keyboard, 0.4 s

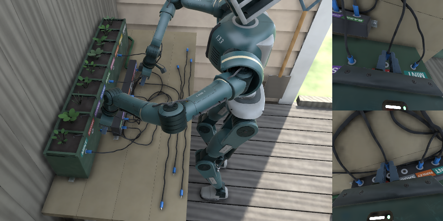R -141 1106 1141, -31 95 -7, -10 -10 -99, 11. L -279 1008 746, -32 94 -7, -10 -11 -99, 12. Base. Camera 1961, -1 76 65, 100 1 0

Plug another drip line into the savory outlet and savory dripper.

R> a11 w3 x11 L> a12 s1 l1 x12
